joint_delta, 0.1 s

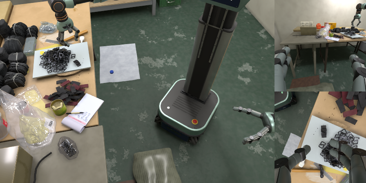R joints 34 47 52 37 -96 -10, 485 -629 203, -3 1 -100, 96 -28 -3, 42, tips 0 -30 146, 12 29 147, -12 29 147. L joints -9 42 73 136 -67 -21, 473 342 200, 55 -82 -14, -83 -56 -3, 126, tips 0 75 145, 12 -74 147, -12 -74 147. Torso joints 802. Camera 1045 251 985, -48 -37 -80, -57 82 -3

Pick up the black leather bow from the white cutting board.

R501500498499500499500t500500500i500501500m500501500 L503499496499498499500 T475
